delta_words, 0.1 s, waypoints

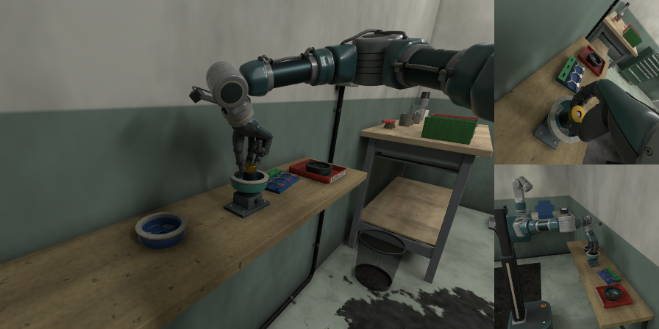R 10 201 612, 1 100 1, 57 -1 82, 25, tips 14 28 123, 25 64 124, 7 71 125, -10 42 56, -22 42 51. Base. Camera 1165, 2 31 95, 100 -5 0

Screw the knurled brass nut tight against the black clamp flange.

R right 4 up 1 near 1 tipaway 0 open 6t500496500i500504500m500504500r500500500l501500500 B500500499
